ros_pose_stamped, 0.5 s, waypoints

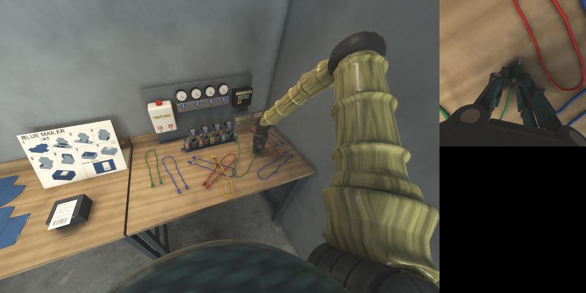R 755 -483 21, 6 -6 -100, -70 -72 0, 28. Base. Head -17 44. Camera 129 -25 760, 69 -21 -69, -29 -96 0
pose: {position: {x: 0.7552, y: -0.4826, z: 0.0205}, orientation: {x: 0.925, y: -0.376, z: 0.042, w: 0.017}}
gripper: {position: 0.0277}
base: {forward: 0.0000, left: 0.0000, turn_left: 0.000}
head: {pan: -0.295, tilt: 0.767}

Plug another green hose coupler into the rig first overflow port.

pose: {position: {x: 0.7553, y: -0.4831, z: 0.0190}, orientation: {x: 0.926, y: -0.376, z: 0.041, w: 0.016}}
gripper: {position: 0.0176}
base: {forward: 0.0001, left: 0.0000, turn_left: 0.000}
head: {pan: -0.294, tilt: 0.767}
